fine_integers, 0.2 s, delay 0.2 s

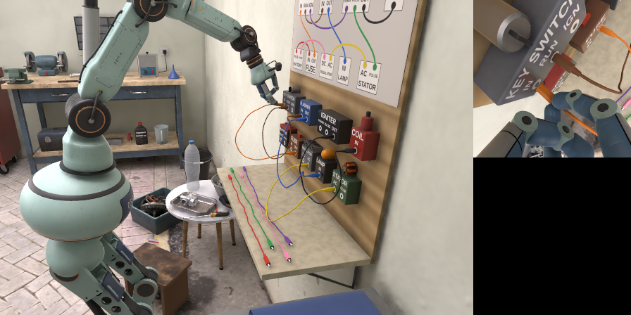R 591 187 279, 49 -8 -87, -87 -18 -47, 14, tips 0 28 100, 8 4 144, -6 4 144. Base. Camera 329 -1035 547, 9 92 -37, 100 -9 1
59108,18671,27888,-21351,18245,-6377,1375,0,2812,9983,837,424,14431,-598,387,14422,0,0,0

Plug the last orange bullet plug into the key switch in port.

59917,18741,27899,-21330,18192,-6424,0,0,2803,9977,-520,-202,13665,612,-123,13716,-5,-1,1
